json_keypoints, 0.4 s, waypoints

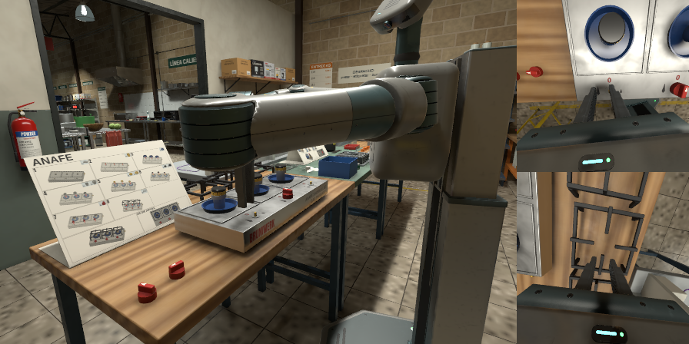R 727 -250 112, 1 0 -100, 98 -22 1, 31. L 456 241 120, -1 -1 -100, -15 -99 1, 31. Base. Camera 166 920 375, 34 -91 -23, -94 -34 -3
{"right": {"points": [725.9, -249.7, 231.6, 701.7, -244.5, 111.5, 751.7, -255.6, 111.8]}, "left": {"points": [456.4, 241.9, 240.4, 452.0, 216.1, 120.6, 459.4, 266.3, 120.3]}, "base": [0.0, 0.0, 0.000]}

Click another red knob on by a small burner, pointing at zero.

{"right": {"points": [726.1, -249.6, 231.5, 701.7, -244.3, 111.3, 751.7, -255.4, 111.6]}, "left": {"points": [509.7, 400.7, 220.9, 508.1, 374.6, 100.9, 511.2, 426.7, 100.9]}, "base": [-0.1, 0.1, 0.000]}
